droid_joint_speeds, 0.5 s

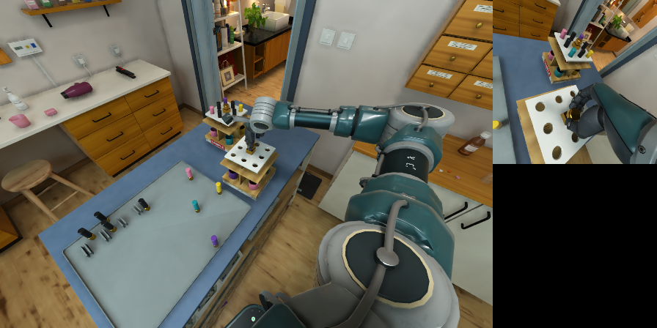R joints 77 81 -86 108 53 -65 73, 549 -403 218, -3 7 -100, 82 -56 -7, 20, tips 17 30 124, 23 63 124, 6 66 125, -10 41 57, -22 41 51. Torso joints 854. Base. Head -39 48. Camera 158 -56 713, 50 -42 -76, -63 -78 2

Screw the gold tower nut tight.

[0.01, -0.27, 0.04, -0.14, -0.01, -0.72, 0.92, 0.94, -0.001, -0.021, 0.008, 0.000, 0.010, 0.003, 0.002, 0.016, 0.006, 0.000, -0.001, -0.001, 0.000, 0.000, 0.000, 0.005, 0.000, 0.000, 0.000, 0.00, 0.00]
